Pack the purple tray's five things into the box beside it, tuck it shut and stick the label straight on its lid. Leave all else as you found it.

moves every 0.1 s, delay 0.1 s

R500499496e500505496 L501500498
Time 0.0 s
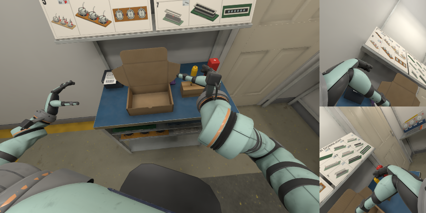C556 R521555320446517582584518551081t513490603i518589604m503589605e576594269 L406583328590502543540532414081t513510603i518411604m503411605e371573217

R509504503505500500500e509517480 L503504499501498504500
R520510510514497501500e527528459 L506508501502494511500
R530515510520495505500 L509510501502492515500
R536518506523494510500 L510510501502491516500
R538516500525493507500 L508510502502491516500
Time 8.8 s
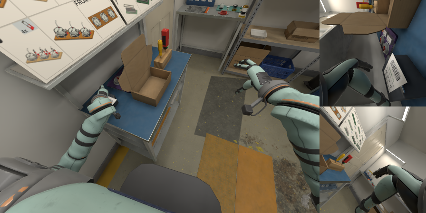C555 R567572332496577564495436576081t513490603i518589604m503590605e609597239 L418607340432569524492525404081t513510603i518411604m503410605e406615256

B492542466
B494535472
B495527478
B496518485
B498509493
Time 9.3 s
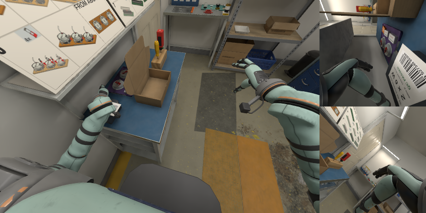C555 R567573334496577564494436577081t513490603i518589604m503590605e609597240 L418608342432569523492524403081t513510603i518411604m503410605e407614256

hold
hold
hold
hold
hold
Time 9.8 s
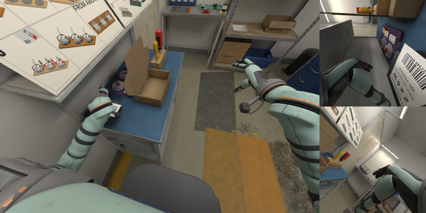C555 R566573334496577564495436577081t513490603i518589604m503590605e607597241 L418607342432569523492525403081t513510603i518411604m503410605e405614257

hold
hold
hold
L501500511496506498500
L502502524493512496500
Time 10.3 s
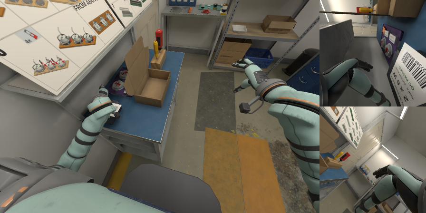C555 R566573334496577564495436577081t513490603i518589604m503590605e608597241 L418607342432569523492525403081t513510603i518411604m503410605e405614257

L503505536493513495500
L504508545492513495500
L504510551492515494500e488478538
L504512554491516494500
L502513555490518493500
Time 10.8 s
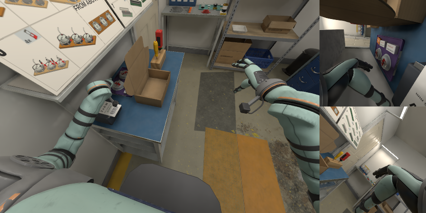C555 R567573334496577564495436577081t513490603i518589604m503590605e608597241 L420612363444578527470512405081t513510603i518411604m503410605e400607272

L500512555490518493500
L499514549492516493500
L498517539494514494500
L499520523497508496500
L500520509
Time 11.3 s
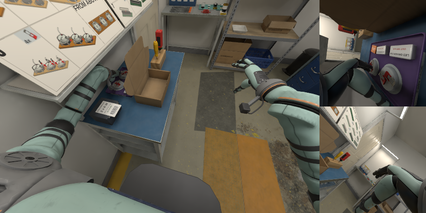C555 R566573333496577564495436577081t513490603i518589604m503590605e608597241 L421621389460588526446500416081t513510603i518411604m503410605e401594293

L500511502501501500500
L500503499
hold
hold
hold
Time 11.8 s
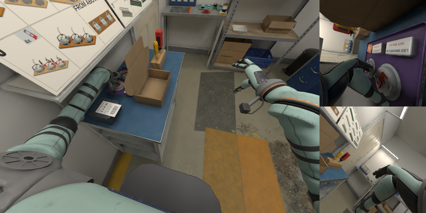C555 R566573333496577564495436577081t513490603i518589604m503590605e608597241 L421628394463589527442500419081t513510603i518411604m503410605e403594294

hold
L501497499
L501495499
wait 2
L500500499m500501500
L500508500t500495501i500505501m500505500
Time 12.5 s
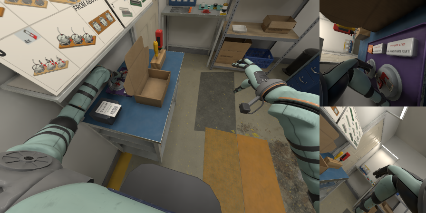C555 R566573333496577564495436577081t513490603i518589604m503590605e608597241 L421628394463589527442500419081t513510603i518411604m503410605e403594294

L499515500
L499512500i500505501m500505500
L500506499500500500500t500494500i500505500m500505500
Lt500494500i500505500m500505500
Lt500495500i500504500m500505500
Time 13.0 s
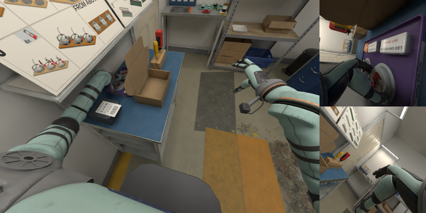C555 R566573333496577564495436577081t513490603i518589604m503590605e608597241 L421634394463589526442500419075t513505604i518418606m503417605e404595294

Lt500499500i500504500m500505500
Li500499500m500505500
Li500499500m500505500
Lm500505500
Lt500492501i500505500m500501500
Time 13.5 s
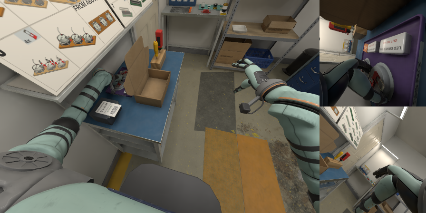C555 R566573333496577564495436577081t513490603i518589604m503590605e608597241 L421634394463589526442500419068t513502604i518420605m504424605e404595294

L500497499t500485501i500509501m500502500
L500493499t500479501i500512501m500505500
L500487499t500481500
L500479499m500507499
L500474499
L501482499
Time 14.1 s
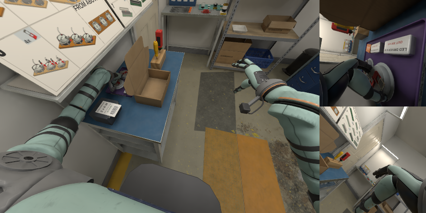C555 R566573333496577564495436577081t513490603i518589604m503590605e608597241 L421629394463589526442500419064t513499605i518421606m504424605e403594294

hold
L500498499
hold
L501497497
L504496486500499500500
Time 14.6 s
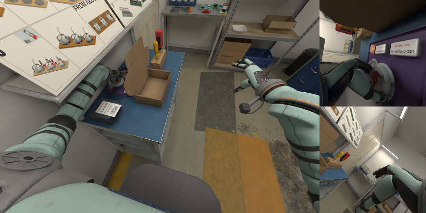C555 R566573333496577564495436577081t513490603i518589604m503590605e608597241 L421625394463589526442500419064t513499605i518422606m504424605e402593295

L508493474501497501500
L511487462504492504500e495517475
L511481452507488507500e498523470
L509474448510485509500e503524470
L507470448512483510500
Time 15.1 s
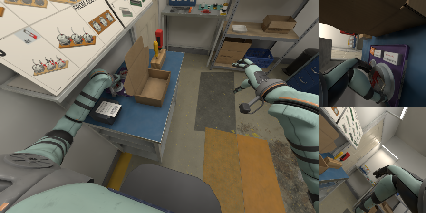C555 R566573333496577564495436577081t513490603i518589604m503590605e608597241 L425620378455585527451502413064t513499605i518422606m504424605e399600284

L507471447512482511500
L509476445512483511500
L513483443511485509500
L518490442509486508500
L525497445507488506500e531520473
